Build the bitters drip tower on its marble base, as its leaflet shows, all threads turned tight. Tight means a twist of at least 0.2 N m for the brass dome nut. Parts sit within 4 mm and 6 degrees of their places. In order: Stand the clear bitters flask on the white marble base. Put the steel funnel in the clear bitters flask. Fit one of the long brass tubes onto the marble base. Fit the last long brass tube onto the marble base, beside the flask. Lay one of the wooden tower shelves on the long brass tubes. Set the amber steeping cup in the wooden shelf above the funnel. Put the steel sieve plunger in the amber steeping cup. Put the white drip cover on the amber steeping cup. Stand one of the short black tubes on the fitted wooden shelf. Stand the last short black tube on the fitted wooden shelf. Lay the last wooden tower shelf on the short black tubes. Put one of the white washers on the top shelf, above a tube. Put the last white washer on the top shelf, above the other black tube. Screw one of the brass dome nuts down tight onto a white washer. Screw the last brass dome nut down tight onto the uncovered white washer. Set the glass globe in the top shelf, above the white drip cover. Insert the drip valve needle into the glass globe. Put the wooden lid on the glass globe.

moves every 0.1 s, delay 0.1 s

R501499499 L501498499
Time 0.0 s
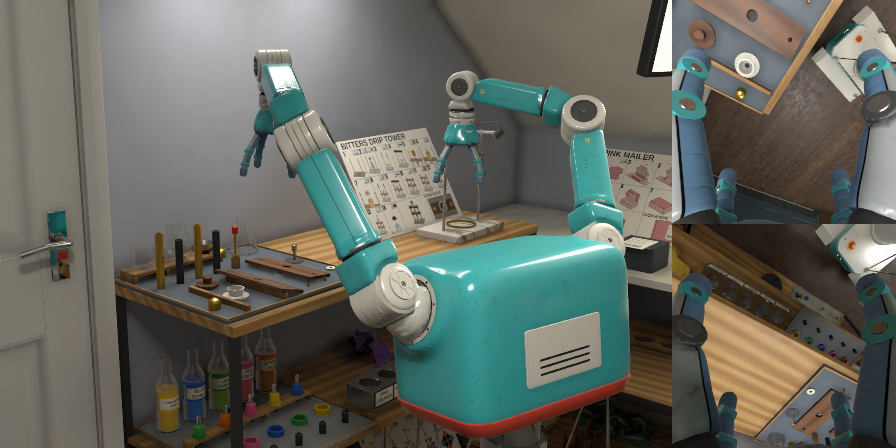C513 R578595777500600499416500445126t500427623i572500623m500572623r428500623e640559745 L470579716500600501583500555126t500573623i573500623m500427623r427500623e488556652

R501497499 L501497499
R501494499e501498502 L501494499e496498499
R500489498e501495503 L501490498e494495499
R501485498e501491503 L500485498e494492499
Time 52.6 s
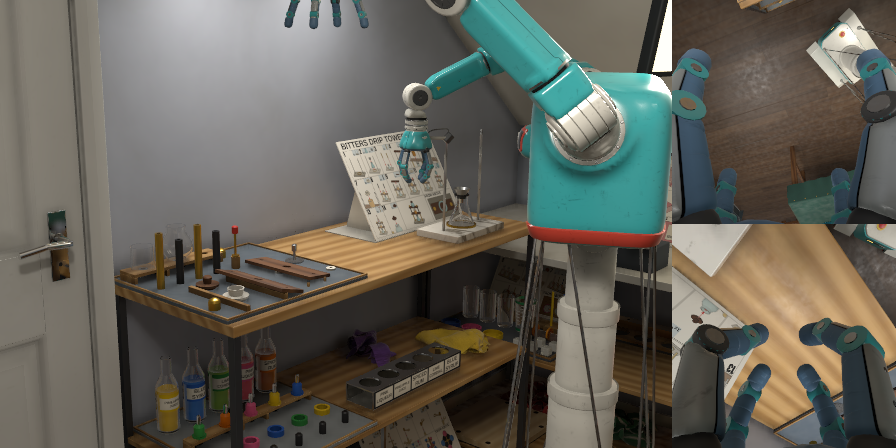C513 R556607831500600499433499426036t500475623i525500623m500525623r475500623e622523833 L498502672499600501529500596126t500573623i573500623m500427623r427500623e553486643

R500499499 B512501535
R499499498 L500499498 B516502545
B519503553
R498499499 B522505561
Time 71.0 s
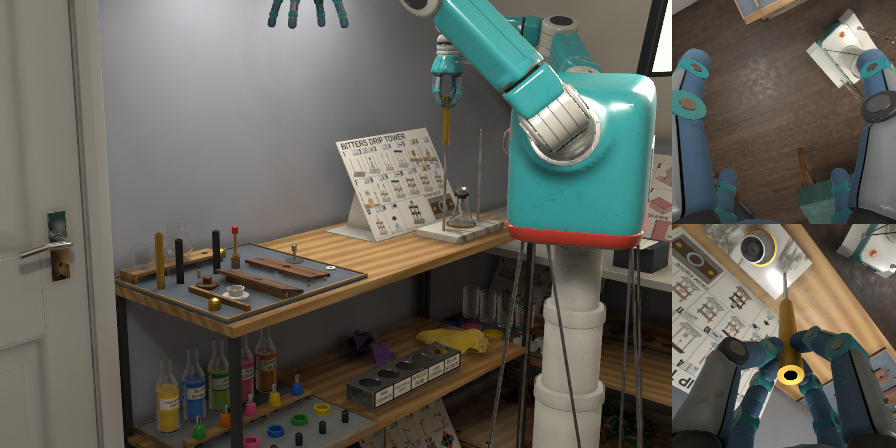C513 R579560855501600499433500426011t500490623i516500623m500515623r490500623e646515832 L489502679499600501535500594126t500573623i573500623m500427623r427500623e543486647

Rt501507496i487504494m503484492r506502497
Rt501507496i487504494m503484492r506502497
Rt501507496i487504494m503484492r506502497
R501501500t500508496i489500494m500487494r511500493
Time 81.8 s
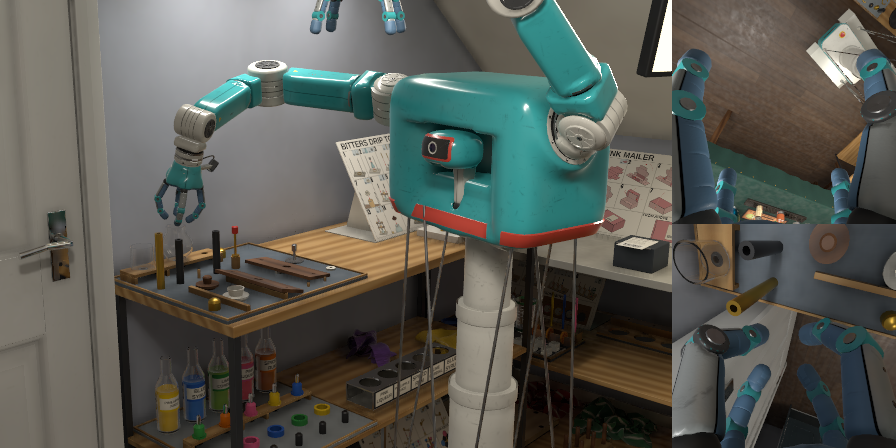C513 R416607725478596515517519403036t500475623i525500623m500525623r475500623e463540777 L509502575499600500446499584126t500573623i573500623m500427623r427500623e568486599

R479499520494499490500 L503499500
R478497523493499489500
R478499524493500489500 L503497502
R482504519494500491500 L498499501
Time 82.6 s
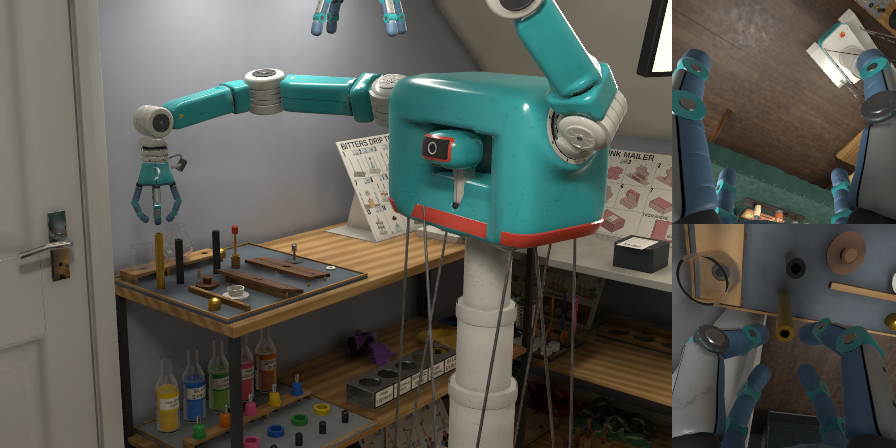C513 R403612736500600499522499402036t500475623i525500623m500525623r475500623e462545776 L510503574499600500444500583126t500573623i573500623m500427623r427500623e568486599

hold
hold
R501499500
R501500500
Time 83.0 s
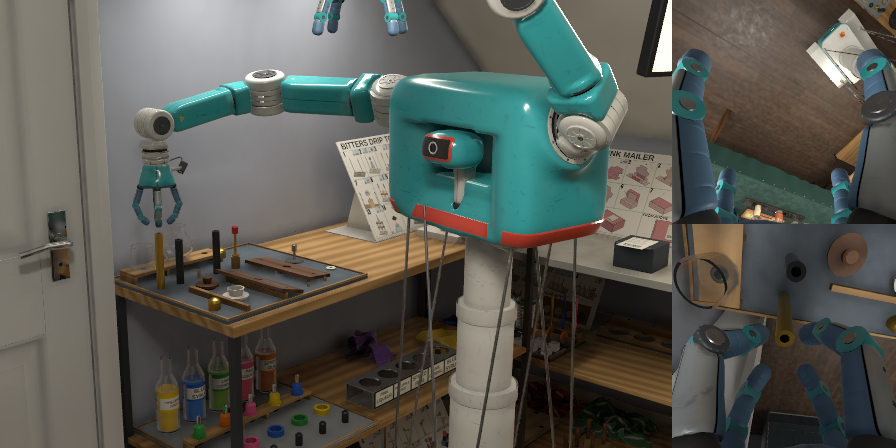C513 R403613736500600499522499402036t500475623i525500623m500525623r475500623e462545776 L511502575499600500444500583126t500573623i573500623m500427623r427500623e568486599

R501505500
R500512498501500500500
R500519499
R500523500t500505500i496500500m500496500r503500500
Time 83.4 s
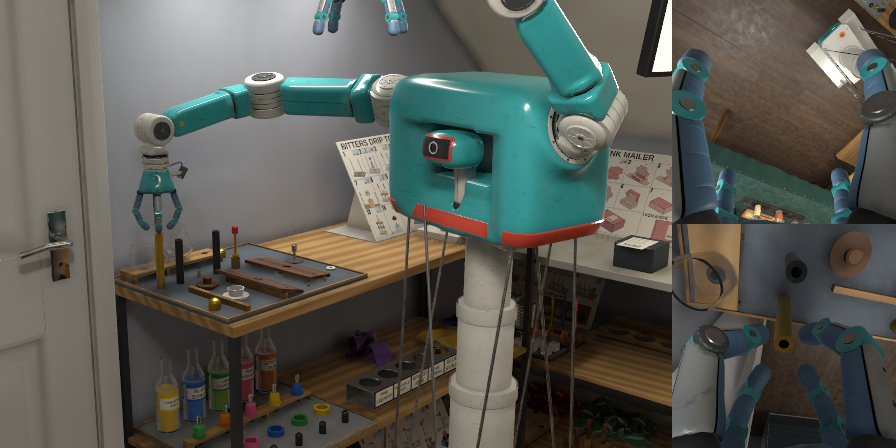C513 R403617735500600500522500402036t500475623i525500623m500525623r475500623e462547775 L511502575499600500444500583126t500573623i573500623m500427623r427500623e568486599

R501520500i495500500m500495500r504500500
R501513501t500505500i495500500m500495500r504500500
Rt500506500i495500500m500494500r504500500
R501500500t500505500i495500500m500494500r504500500
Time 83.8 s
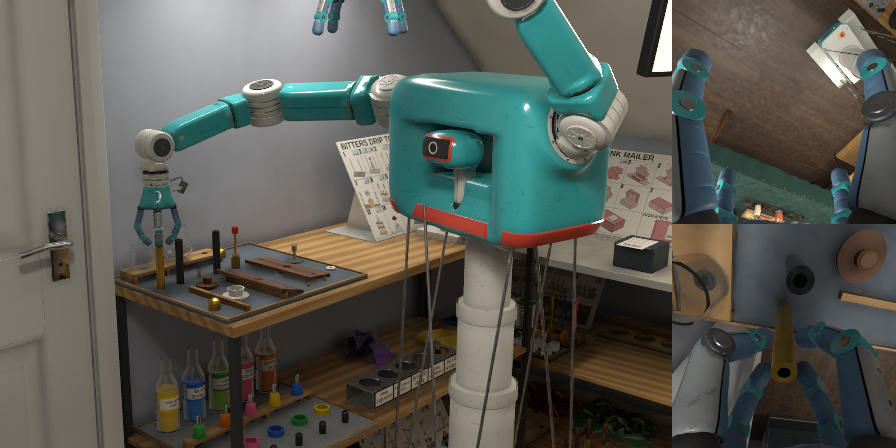C513 R403625735500600500522500402027t500480623i520500623m500521623r479500623e461551773 L511502575499600500444500583126t500573623i573500623m500427623r427500623e568486599

Rt500505500i495500500m500494500r504500500
Rt500506500i495500500m500494500r504500500
Rt500505500i494500500m500494500r505500500
Rt500502500i494500500m500498500
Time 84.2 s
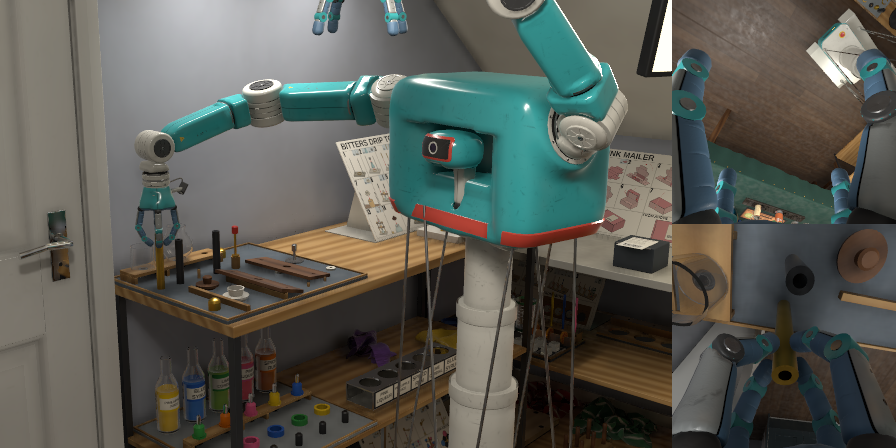C513 R403625735500600500522500402015t500487624i515500623m500515624r483500623e461551773 L511502575499600500444500583126t500573623i573500623m500427623r427500623e568486599

Rt500500499i494500500m500499499r505500500
Ri499500499r505500500
Rt500506498i494500497m500492497r504500498
Rt500510496i488500493m500485494r510500494
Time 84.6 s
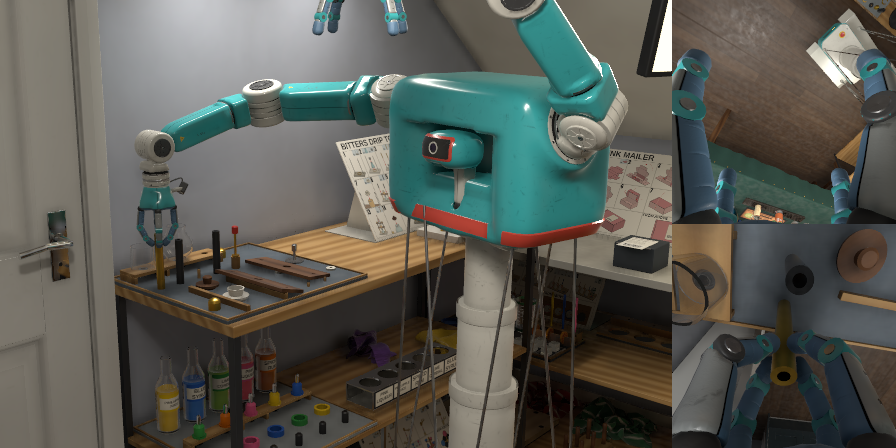C513 R403625735500600500522500402015t500486623i513500624m500515624r486500624e461551773 L511502575499600500444500583126t500573623i573500623m500427623r427500623e568486599

R500498501t500511495i486500492m500485493r511500493
R500492501
R501484500i487500493
R502472500
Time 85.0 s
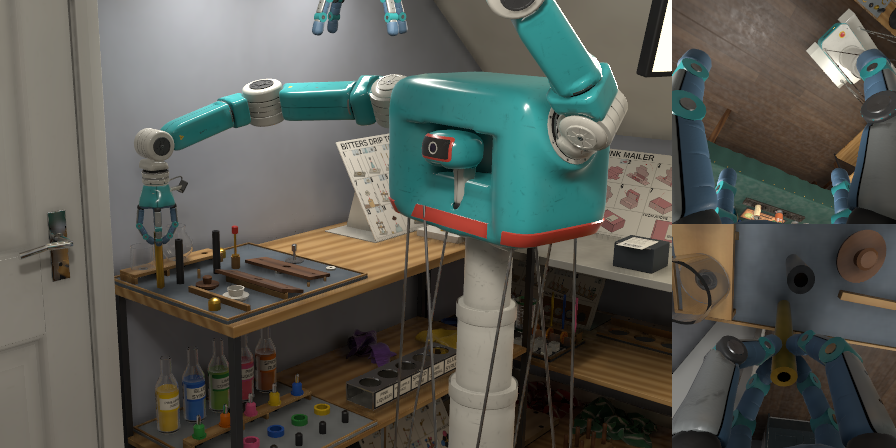C513 R403623735500600500522500402011t500488623i512500623m500513624r486500623e461551774 L511502575499600500444500583126t500573623i573500623m500427623r427500623e568486599

R503462501
R506458502
R511459503
R516461504
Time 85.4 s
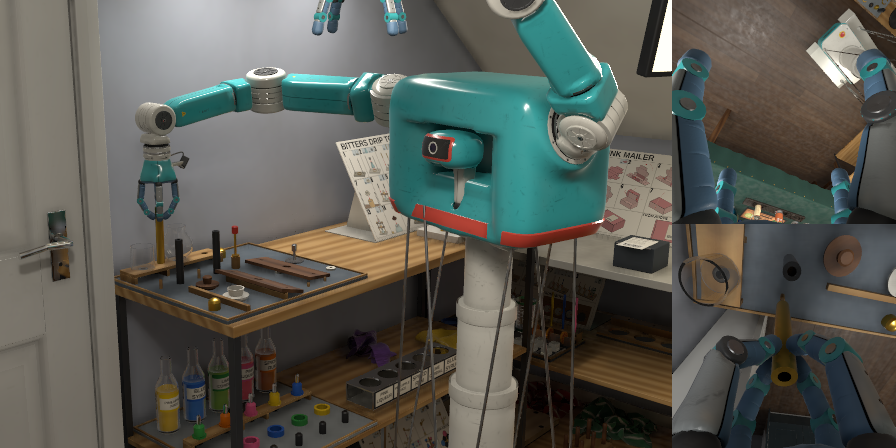C513 R405608736500600500522500402011t500488623i512500623m500513624r486500623e463544777 L511502575499600500444500583126t500573623i573500623m500427623r427500623e568486599

R522464505
R529468507
R535469508500501500500
R541470509i487500493m500485492r512500494
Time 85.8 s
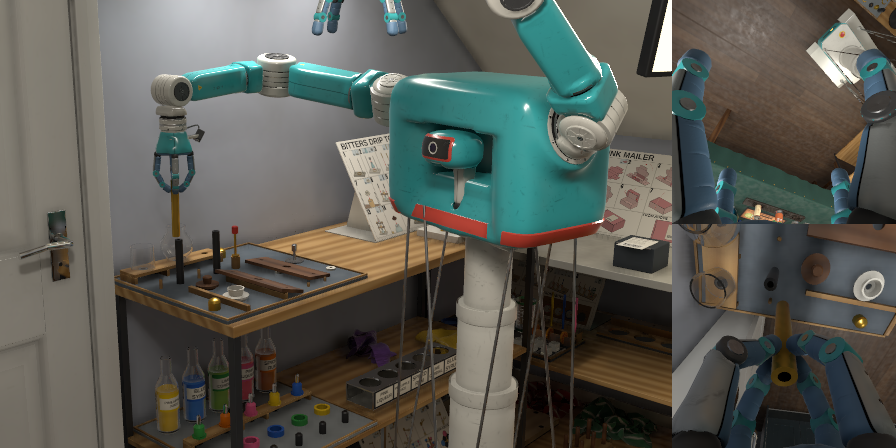C513 R415593738500600500522500402011t500488623i512500623m500513624r486500623e468536785 L510502575499600500444500583126t500573623i573500623m500427623r427500623e568486599

R544470511t500511494i485500492m500483491r513500493
R542472510t500512494i484500491m500482490r515500492
R537475509t500513493i483500490m500481489
R527481506 L501499500
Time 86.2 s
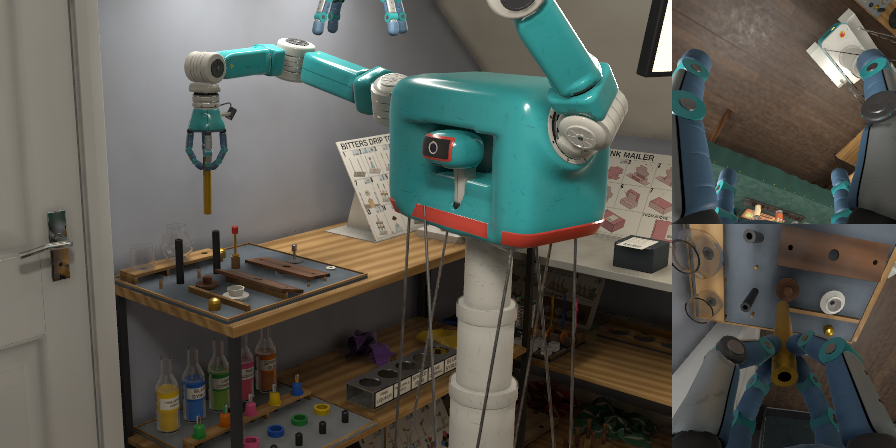C513 R433581741499600500521500402011t500488623i512500623m500513624r487500622e478528797 L511502575499600500444500583126t500573623i573500623m500427623r427500623e568486599

R517488504
R508494502t500511494i485500492m500484491r513500493
Rt500509496i488500494m500486493r510500495
hold
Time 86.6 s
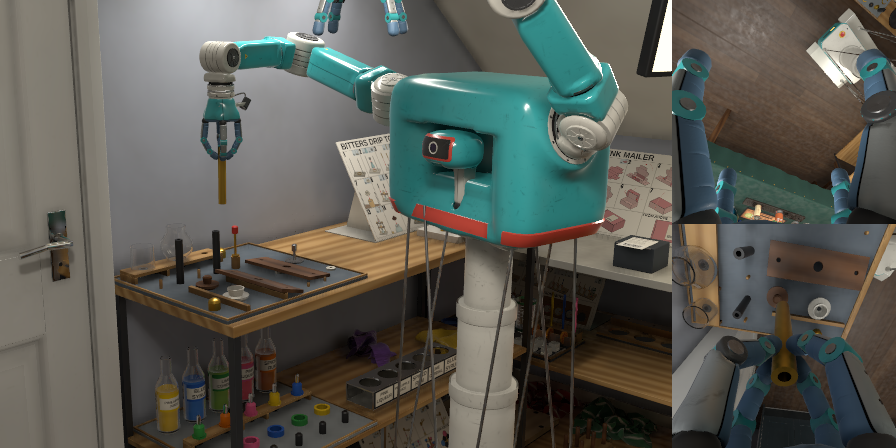C513 R439577743500600500521500402011t500488623i512500623m500513624r487500622e483525801 L511503575499600500444500583126t500573623i573500623m500427623r427500623e568486599

hold
hold
B498501495
B495501487
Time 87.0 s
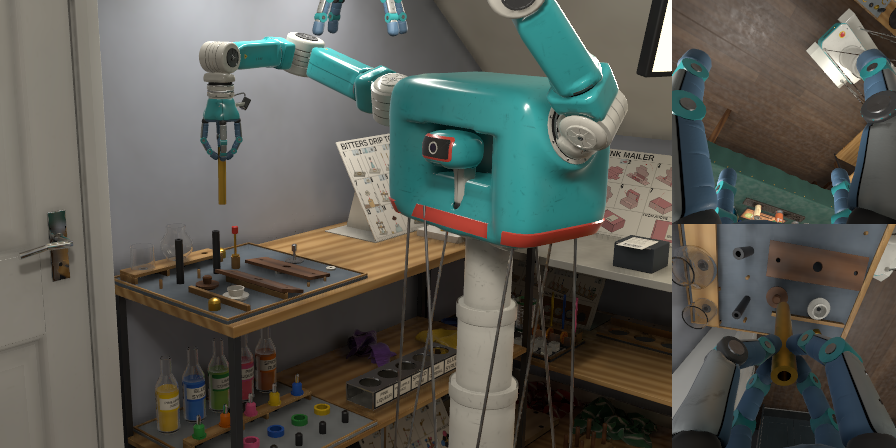C513 R439577743500600500521500402011t500488624i512500623m500513624r486500623e483525801 L511502575499600500445500583126t500573623i573500623m500427623r427500623e569486599

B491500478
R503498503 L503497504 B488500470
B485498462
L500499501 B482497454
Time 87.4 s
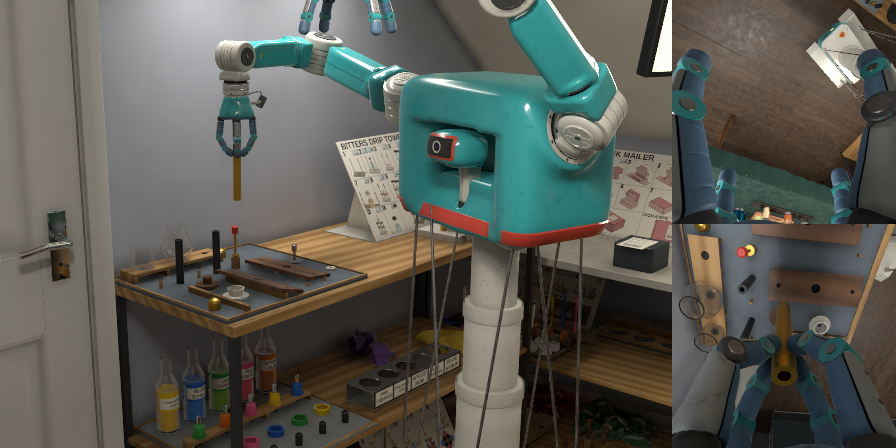C513 R449577756500600500513500401011t500488624i512500623m500513624r486500623e494525808 L506502583499600500451500587126t500573623i573500623m500427623r427500623e566486601

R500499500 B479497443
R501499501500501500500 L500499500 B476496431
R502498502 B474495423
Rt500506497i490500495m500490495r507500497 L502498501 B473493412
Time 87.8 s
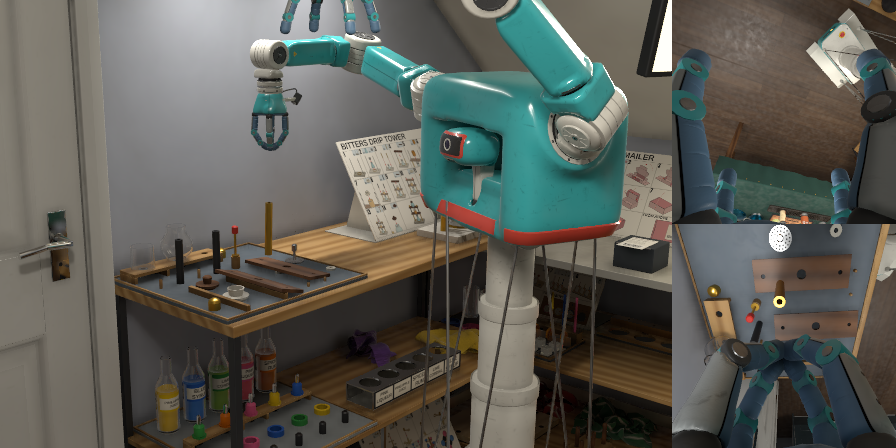C513 R467577777500600500498500400000t500493622i507500621m500507621r492500620e519525822 L500503597499600500464500593126t500573623i573500623m500427623r427500623e562486608

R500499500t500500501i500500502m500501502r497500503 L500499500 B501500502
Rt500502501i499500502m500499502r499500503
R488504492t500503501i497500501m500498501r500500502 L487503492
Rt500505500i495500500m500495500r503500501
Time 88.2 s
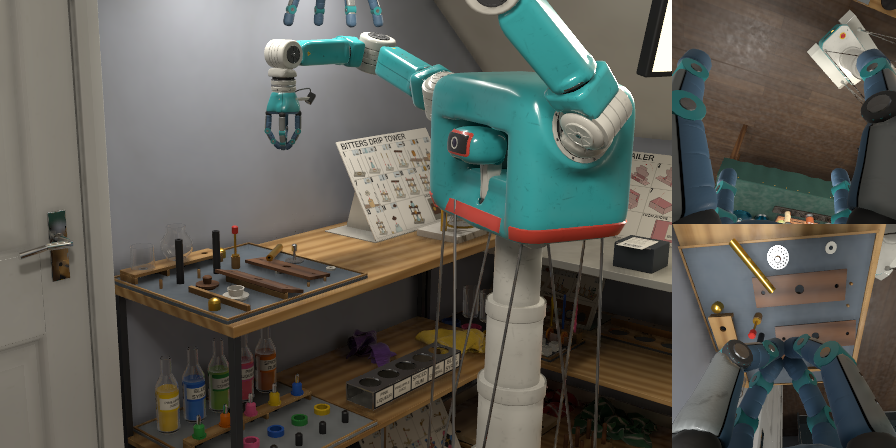C513 R469578778501600500496500400002t500492623i508500624m500508624r490500623e527524825 L498503598499600500466500594126t500573623i573500623m500427623r427500623e562486609

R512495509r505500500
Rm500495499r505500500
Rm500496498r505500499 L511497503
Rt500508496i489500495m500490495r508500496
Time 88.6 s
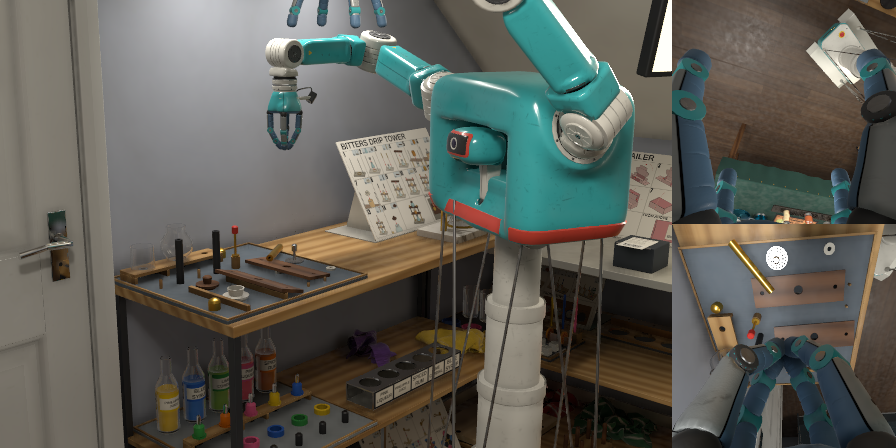C513 R474576780499600500496500400001t500493625i508500625m500507625r492500625e528524825 L504500601497600499466500594126t500573623i573500623m500427623r427500623e565484608

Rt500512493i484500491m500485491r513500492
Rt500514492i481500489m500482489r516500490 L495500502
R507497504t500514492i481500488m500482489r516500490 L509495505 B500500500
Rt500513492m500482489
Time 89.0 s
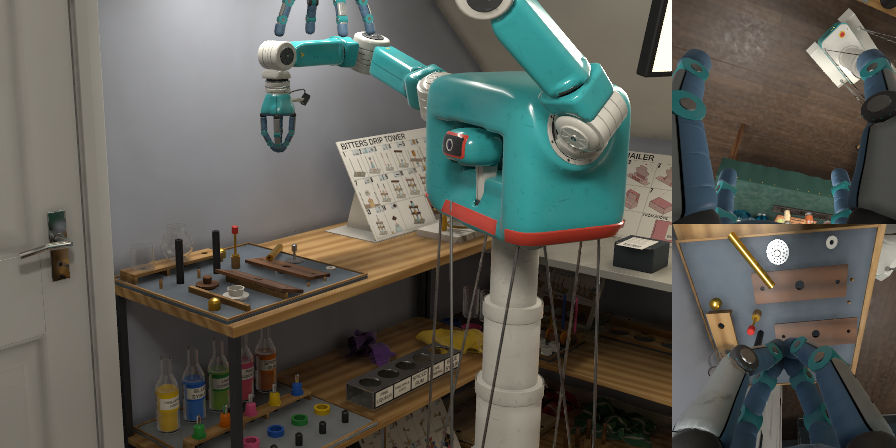C513 R470578779501600500496500400000t500494624i506500625m500506624r493500623e526525824 L499503598499600500465500594126t500573623i573500623m500427623r427500623e562486609

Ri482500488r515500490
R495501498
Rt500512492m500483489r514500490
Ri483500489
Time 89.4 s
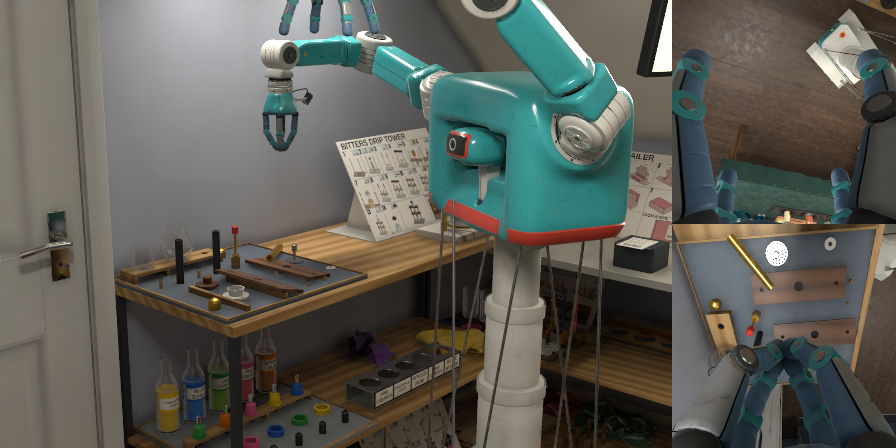C513 R470578778501600500496500400000t500495624i506500624m500506624r493500623e526525824 L499503598499600500465500594126t500573623i573500623m500427623r427500623e562486608

R504501503500499501500t500506495i489500492m500490492r508500494
R501508505500497500500t500489499i508500498m500508498r491500499
R497520510499493500500t500478500i525500500m500525500r476500501
R496530516499490501500t500475499i529500500m500528500r473500501
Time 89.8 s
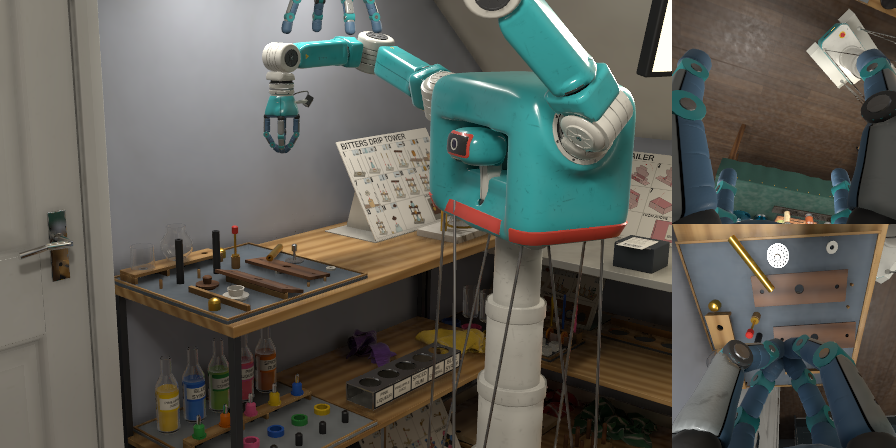C513 R471580780500600500500500400005t500490623i509500623m500508622r490500622e527525825 L500503598499600500465500594126t500573623i573500623m500427623r427500623e562486608

R498538521499488501500t500479500i523500501m500523501
R498543524499486501500t500489500i512500500m500512500r489500500
R497546524499485501500i504500500r496500500
R496547524499485501500t500499500m500501500
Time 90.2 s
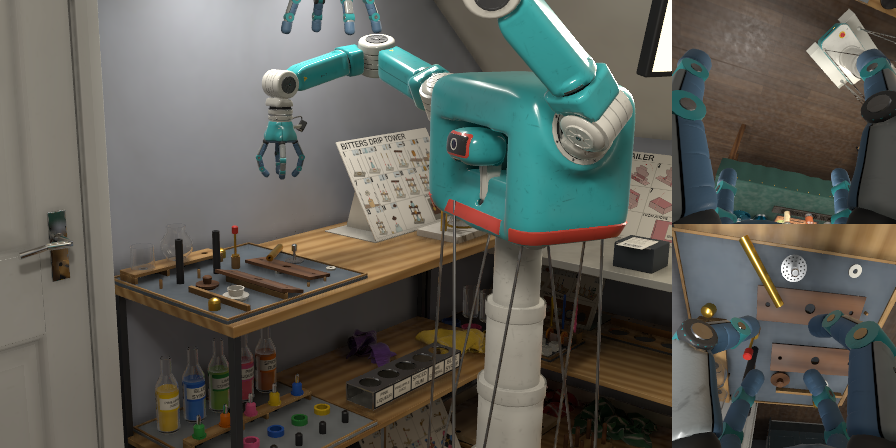C513 R469598789499600498519498402054t500466623i534500624m500533623r466500623e529527826 L500503598499600500465500594126t500573623i573500623m500427623r427500623e562486608

R496546524499485501500
R497546524499484501500t500501500i499500500
R497547523499484501500
R497548520499485501500t500501500i499500499m500499500r501500500
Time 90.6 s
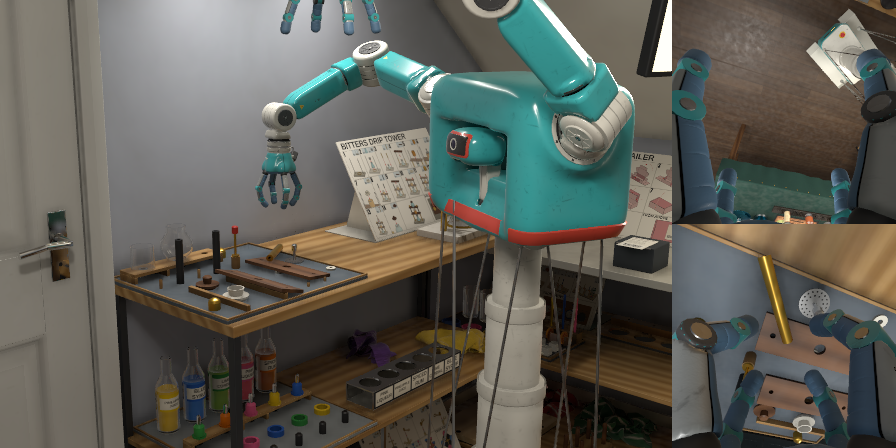C513 R467619799499600496541497409054t500466623i534500624m500534623r466500623e527532827 L500503598499600500465500594126t500573623i573500623m500427623r427500623e562486608

R498546514499486501500
R499542508499488501500
R500532504500492501500
R501521501500496500500e492509495
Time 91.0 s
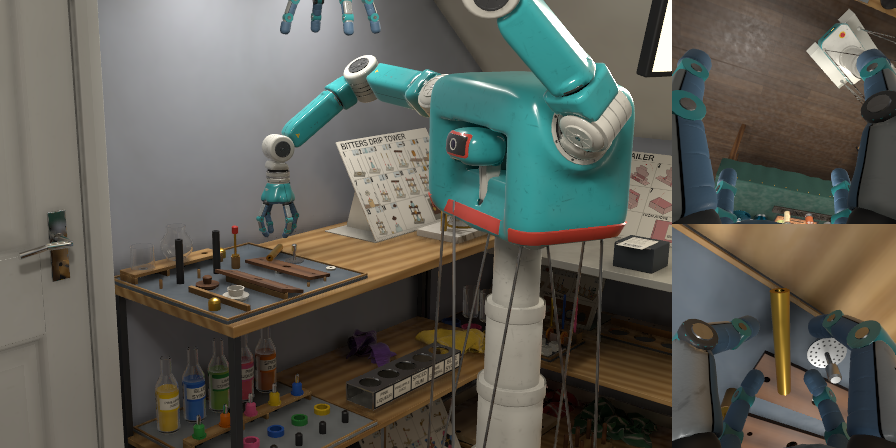C513 R467639804500600494558496419053t500466623i533500623m500533623r467500623e523541826 L500503598499600500465500594126t500573623i573500623m500427623r427500623e562486608

R501510500e494503496
Re498503499
hold
hold
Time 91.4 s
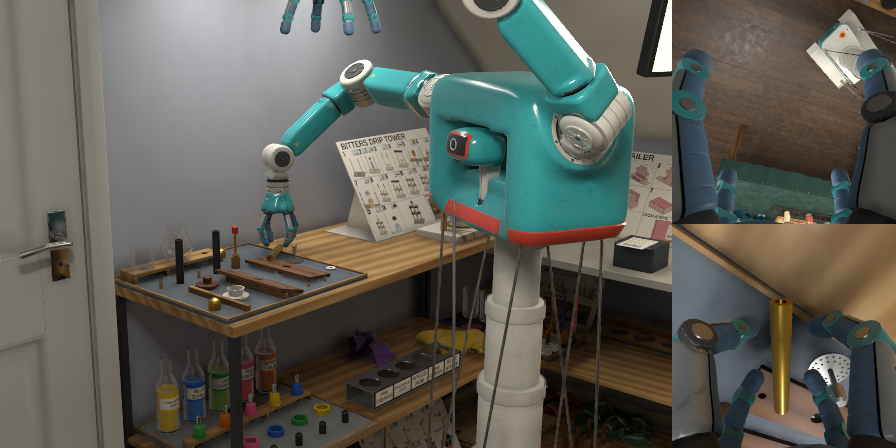C513 R466643804500600494560495420053t500466623i533500623m500533623r467500623e520544825 L500503598499600500465500594126t500573623i573500623m500427623r427500623e562486608

hold
hold
hold
R500498500
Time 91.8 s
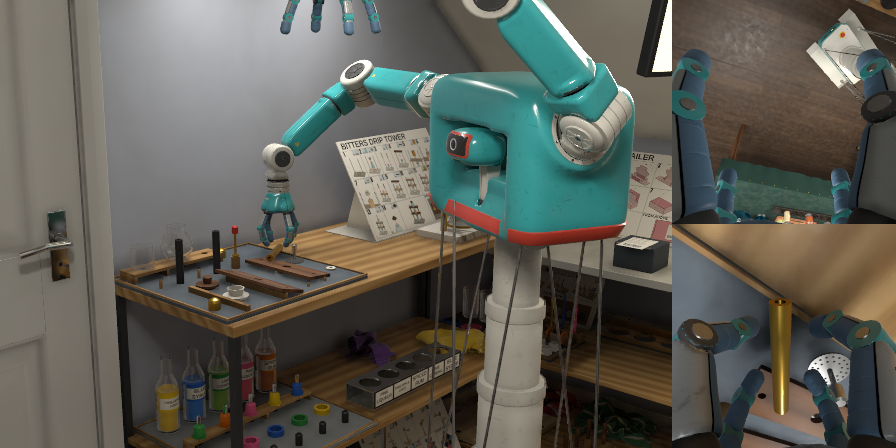C513 R467643804500600494560496420053t500466623i533500623m500533623r467500623e521544825 L500503598499600500465500594126t500573623i573500623m500427623r427500623e562486608

hold
hold
R499499502
R499501504
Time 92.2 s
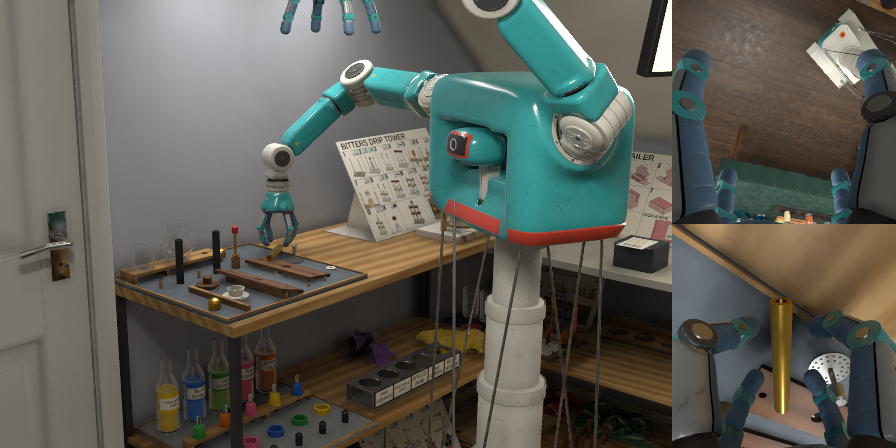C513 R466643804500600494560496420053t500466623i533500623m500533623r467500623e521544825 L500503598499600500465500594126t500573623i573500623m500427623r427500623e562486608

R500506504501500500500
R500510502t500504500i497500500m500496500r504500500
R501511500t500505500i496500500m500495500r505500500
R501509500t500505500i496500500m500495500r505500500
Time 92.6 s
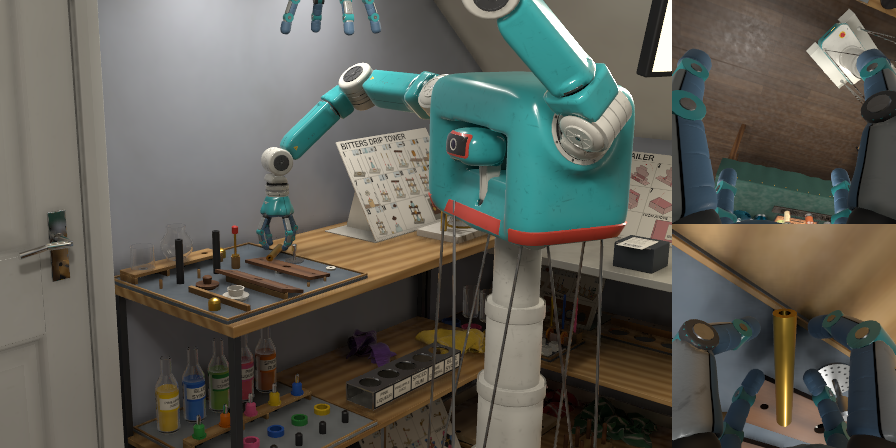C513 R466646806500600495560496420050t500468623i532500623m500532623r468500623e520546824 L500503598499600500465500594126t500573623i573500623m500427623r427500623e562486608

Rt500505500i496500500m500495500r505500500
R501501500t500505500i496500500m500495500r505500500
Rt500505500i496500500m500495500r505500500
Rt500505500i496500500m500495500r505500500
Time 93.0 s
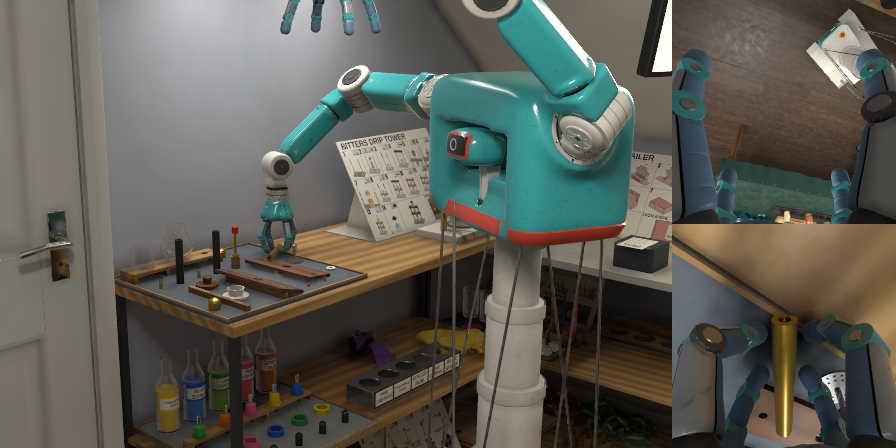C513 R466648806500600495560496420038t500475623i528500623m500526623r474500623e519548824 L500503598499600500465500594126t500573623i573500623m500427623r427500623e562486608

Rt500505500i496500500m500495500r505500500
Rt500505500i496500500m500495500r505500500
Rt500505500i496500500m500495500r505500500
Rt500505500i496500500m500494500r505500500
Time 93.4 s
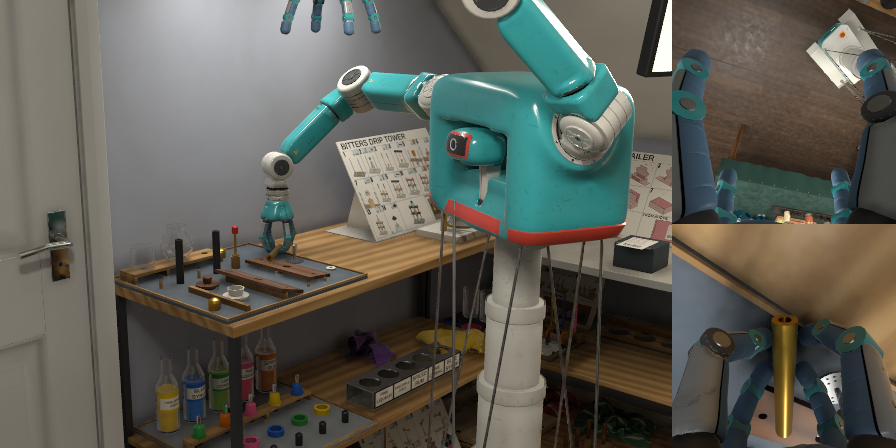C513 R466648806500600495560496420027t500480623i523500623m500521623r479500623e519548824 L500503598499600500465500594126t500573623i573500623m500427623r427500623e562486608

Rt500499500i496500501m500499500r505500500
Rt500499500i496500500m500500499r500500499
Rt500505498i495500498m500492497r506500497
Rt500510496i489500495m500485494r513500494
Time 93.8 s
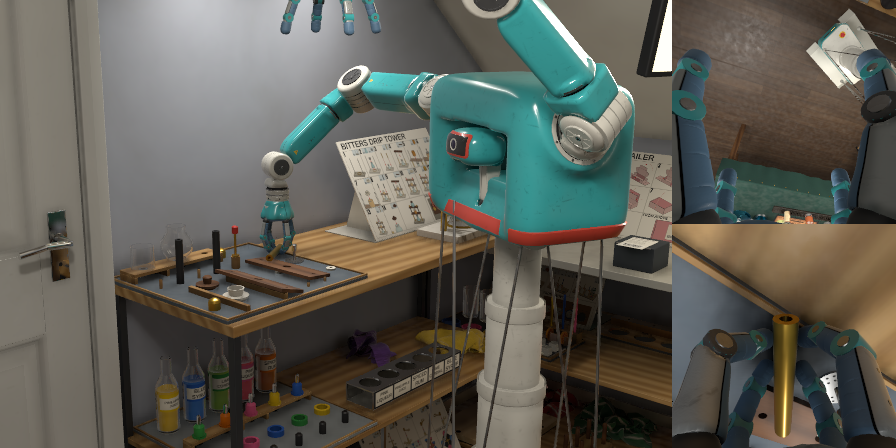C513 R466648806500600495560496420026t500481623i521500624m500520624r481500624e519548824 L500503598499600500465500594126t500573623i573500623m500427623r427500623e562486608

Rt500513494i485500492m500481491r518500491
hold
R500495500
R500489500
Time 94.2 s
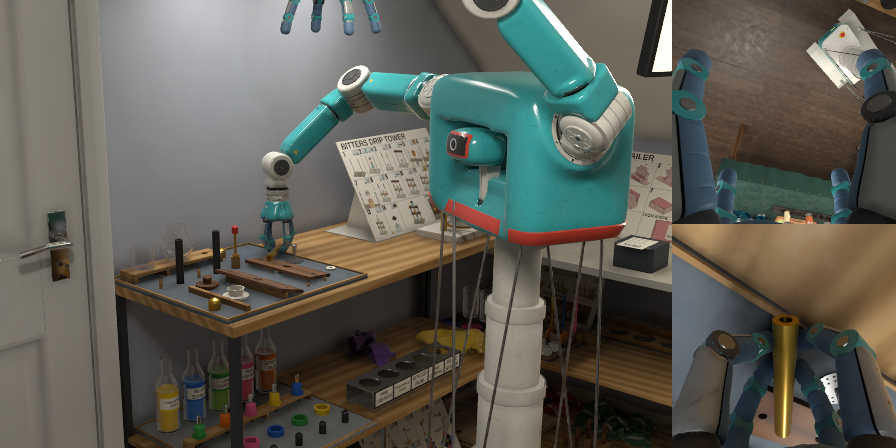C513 R466648806500600495560496420021t500484623i519500622m500518623r483500623e519548824 L500503598499600500465500594126t500573623i573500623m500427623r427500623e562486608

R500477500
R501464500
R501458499501498500500
R502461497504493500500
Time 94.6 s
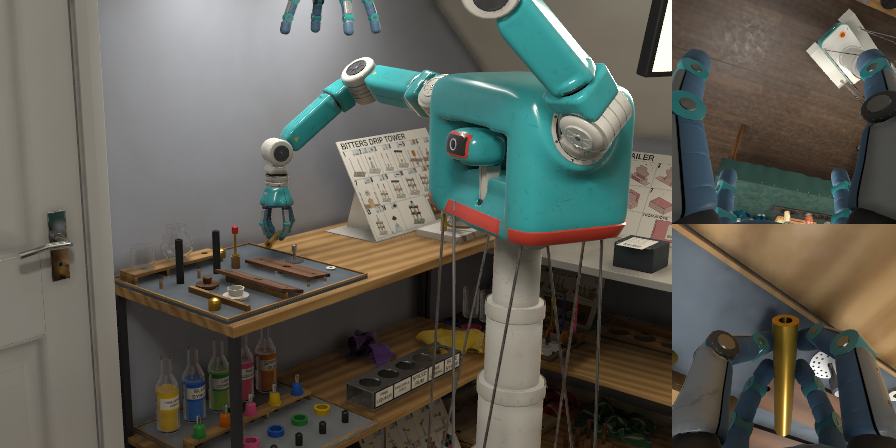C513 R466637805500600495560497420021t500484623i519500622m500518623r483500623e521542825 L500503598499600500465500594126t500573623i573500623m500427623r427500623e562486608

R504467492507488500500
R507473486509485500500
R509479480510483500500
R512487474511482501500
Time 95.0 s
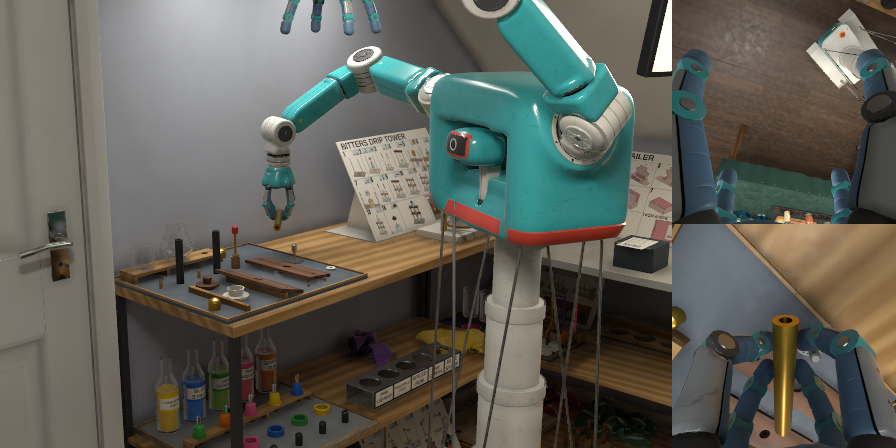C513 R468624801499600506574505433021t500484623i519500622m500518623r483500623e524535826 L500503598499600500465500594126t500573623i573500623m500427623r427500623e562486608

R514493469511480502500
R516497467512479503500
R516499466512479504500
R516500465511479505500e483509489
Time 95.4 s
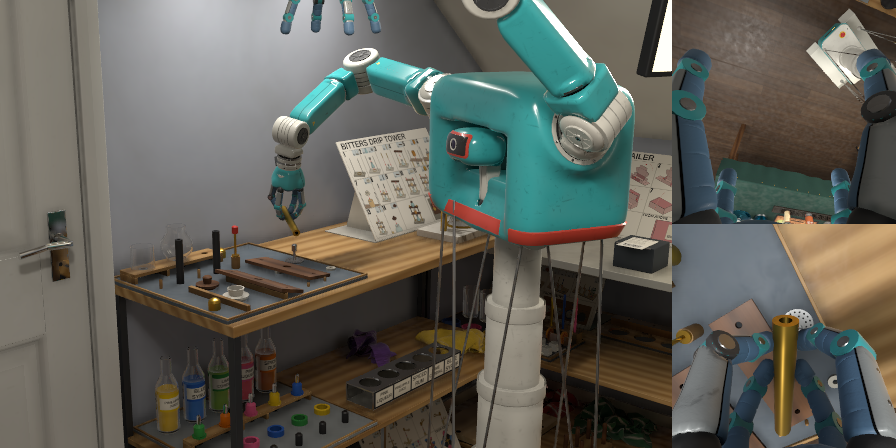C513 R473622788492597523590517460021t500484623i519500622m500518623r483500623e521536824 L500503598499600500465500594126t500573623i573500623m500427623r427500623e562486608

R516500467510480506500
R515499470509482506500i488500494m500482491
R512499476507485505500
R509499484505490504500
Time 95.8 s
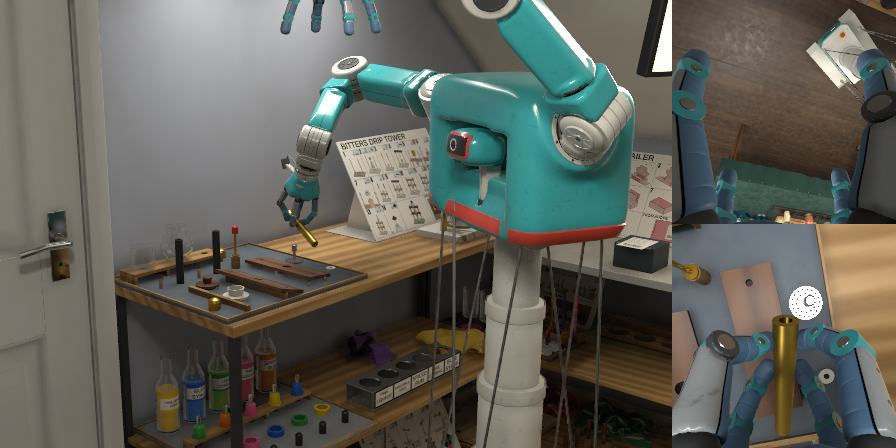C513 R479622774476591532595529491020t500484623i519500622m500518623r483500623e514541819 L500503598499600500465500594126t500573623i573500623m500427623r427500623e562486609

R505499492503495502500
R502499497501498501500
hold
hold
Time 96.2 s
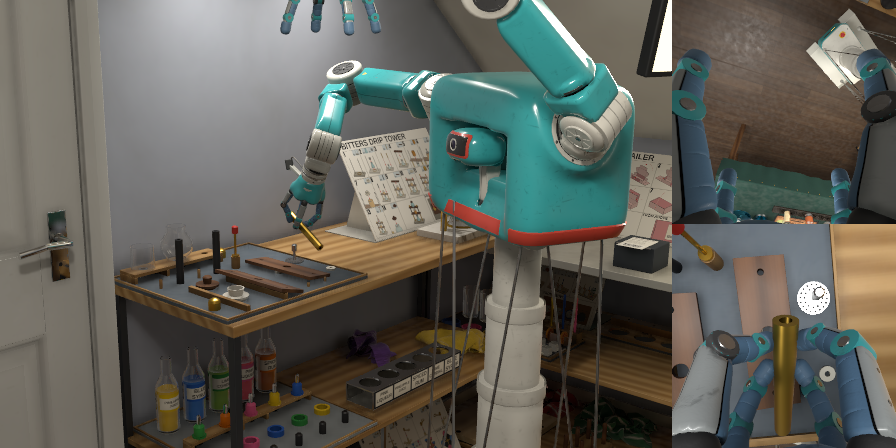C513 R480622771470589534595532499020t500484623i519500622m500518623r483500623e511544817 L500503598499600500465500594126t500573623i573500623m500427623r427500623e562486609

hold
hold
hold
R502499501
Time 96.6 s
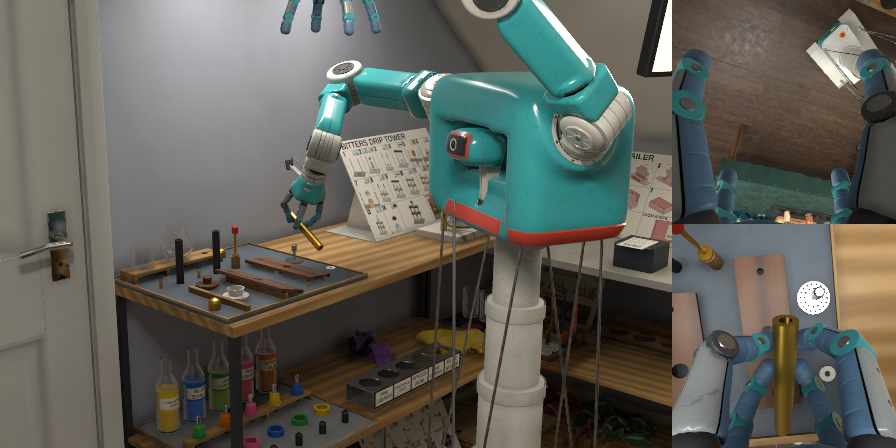C513 R480622771470589534595532499020t500484623i519500622m500518623r483500623e511544817 L500503598499600500465500594126t500573623i573500623m500427623r427500623e562486609

hold
R501499501
hold
hold
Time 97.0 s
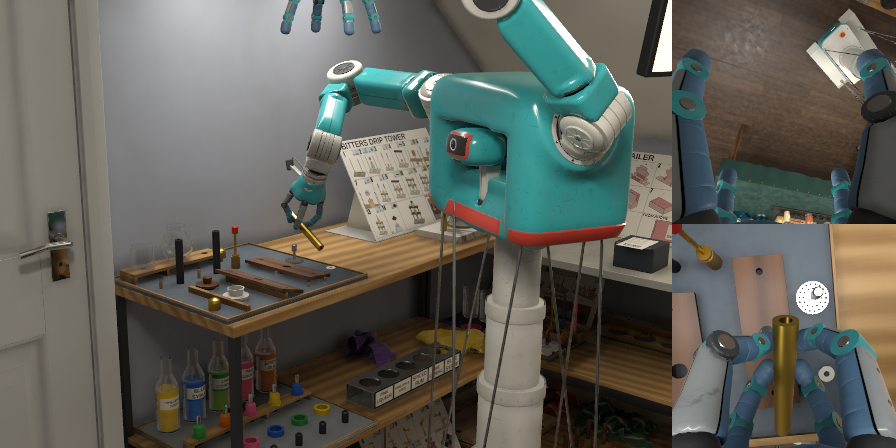C513 R481622771471589534595532499020t500484623i519500622m500518623r483500623e511544817 L500503598499600500465500594126t500573623i573500623m500427623r427500623e562486609

R501499500t500512494i488501495r516501492
B498500494
B496500484
B493500470
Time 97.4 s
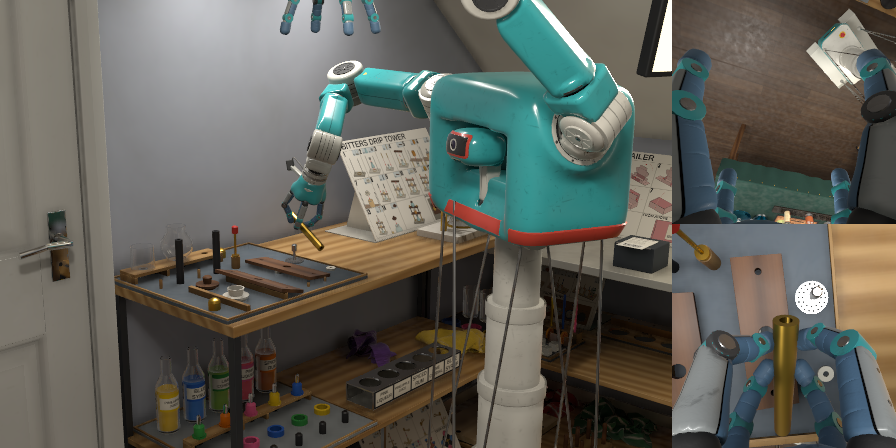C513 R481622772471589534595532498020t500484623i519500622m500518623r483500623e512544817 L500503598499600500466500594126t500573623i573500623m500427623r427500623e562486609

R502498502 L502498502 B490500458
B487499448
R502499501 B485497439
R501499500 L499499500 B483496428
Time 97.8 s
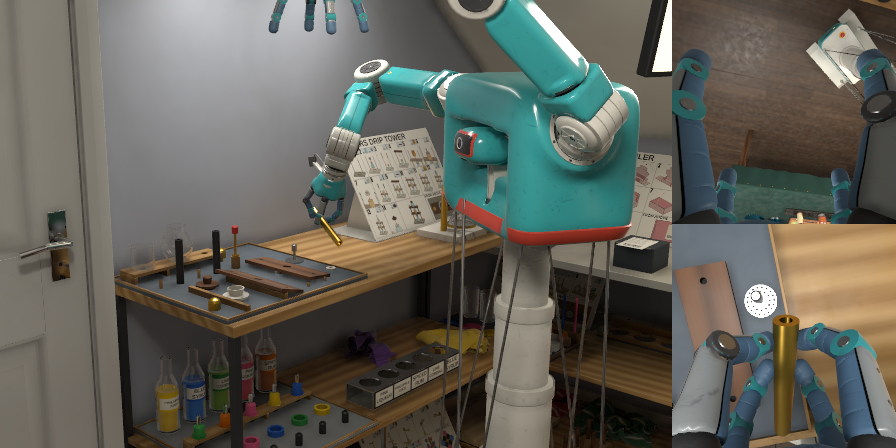C513 R496622785475589537594532488020t500484623i519500622m500518623r483500623e528544825 L495503610499600500477500597126t500573623i573500623m500427623r427500623e558487613

B481495417
R501499501 L501498502 B480494408
B479492400
B480491395
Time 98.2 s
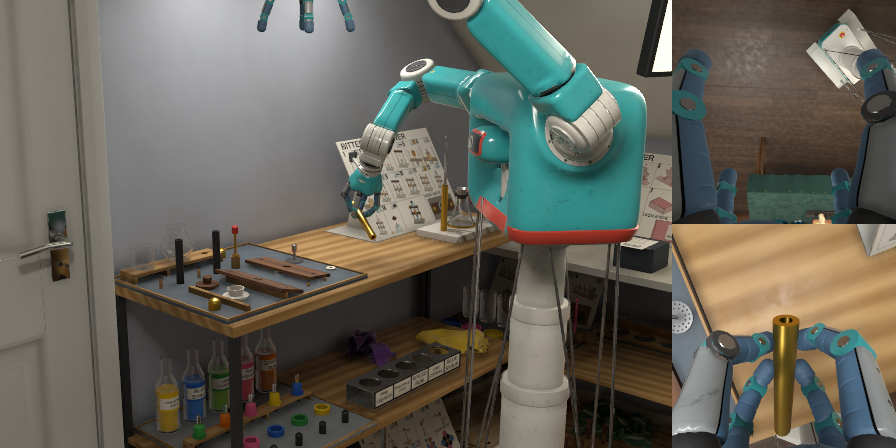C513 R521622802482589541590532471020t500484623i519500622m500518623r483500623e559543835 L489503630499600500494500600126t500573623i573500623m500427623r427500623e552487621

R501498501 B481489394
B481487396
R500499500i488501495m500481490r516501492 L499499500 B482486401
B484483410
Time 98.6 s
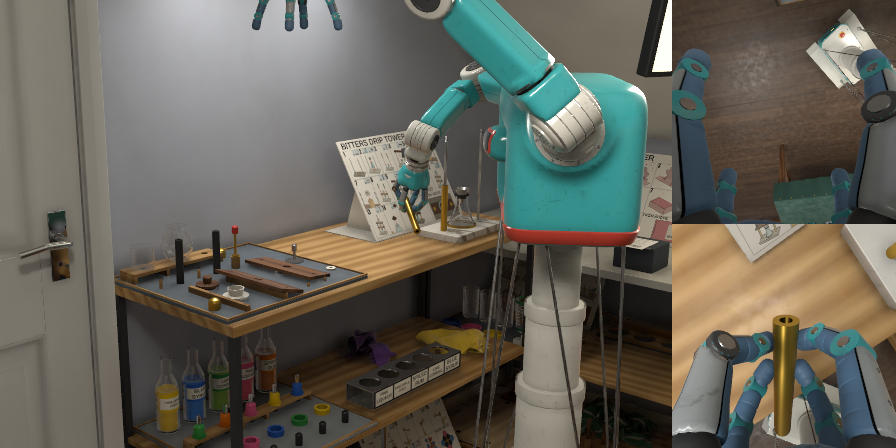C513 R555622817491590544582532452020t500484623i519500622m500518623r483500623e600543841 L485503657499600500516500599126t500573623i573500623m500427623r427500623e544487634

B485481417
B487480426
Ri488501495r516501492 L501499500 B489478438
R500498499i488501495r516501492 L501499499 B492476454
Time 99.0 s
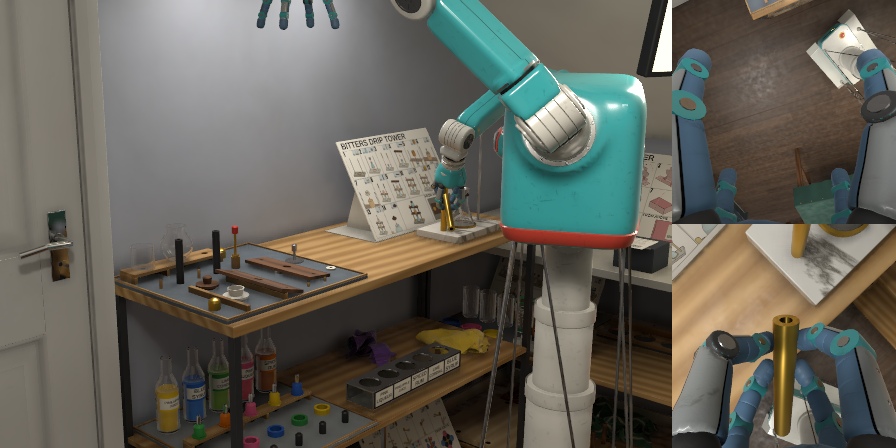C513 R580622823498589545573532439020t500484623i519500622m500518623r483500623e629543839 L485503677499600501532500595126t500573623i573500623m500427623r427500623e539487645

R499498499i488501495r516501492 L500499498 B495475471
R498499500i488501495r516501492 L499499499
Ri488501495r515501492 L499499499
Ri488501495r515501492
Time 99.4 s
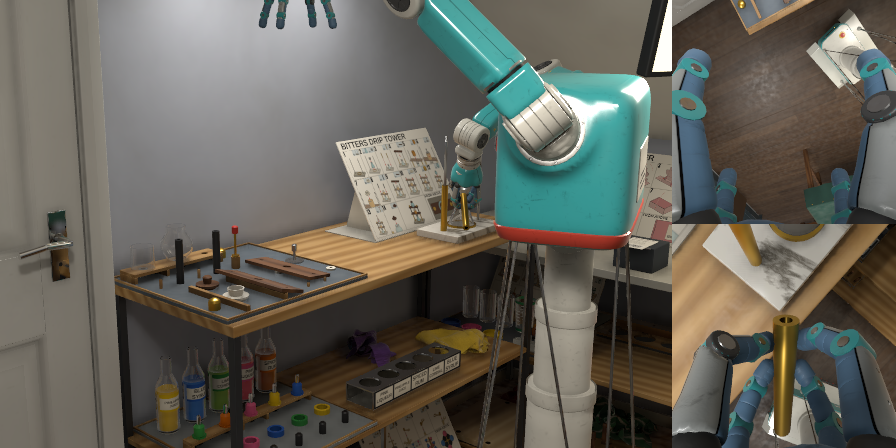C513 R588622825502590545568532434020t500484623i519500622m500518623r483500623e642543837 L483503686499600501539500592126t500573623i573500623m500427623r427500623e536487651

R501498498i489501495r515501492 L503497497
Ri489501495r515501493
Ri489501495r515501493
Ri489502495r515501493
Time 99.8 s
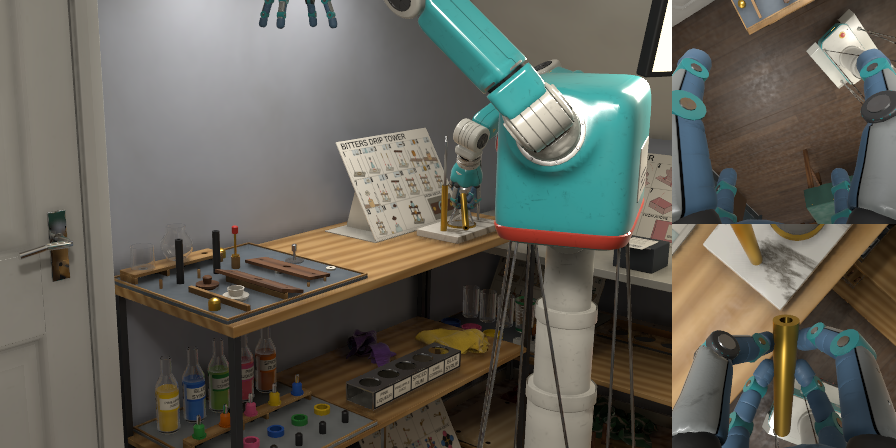C513 R588622825501589545568532434020t500484623i519500622m500518623r483500623e642544837 L484503685499600501539500592126t500573623i573500623m500427623r427500623e536487651

Ri489502495r516502492
Ri489502495r516502492
Ri489502495r515502492 B500500500
Ri489502495r515502492e502506500
